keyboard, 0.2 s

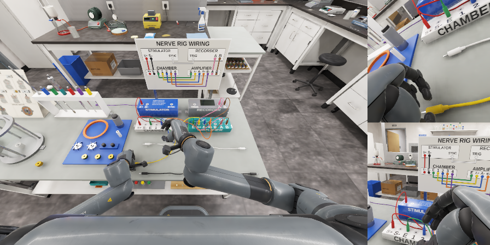R -80 453 300, -61 75 25, 6 -28 96, 27, tips 17 25 123, 26 69 124, 6 68 125, -13 40 67. L -262 651 241, 1 100 0, 44 0 -90, 9, tips 17 -28 108, 26 -64 109, 6 -44 75, -13 -40 67. Base. Head 0 52. Camera 663, 0 79 62, 100 0 0

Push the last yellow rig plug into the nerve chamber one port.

L> a1 f4 s1 e1
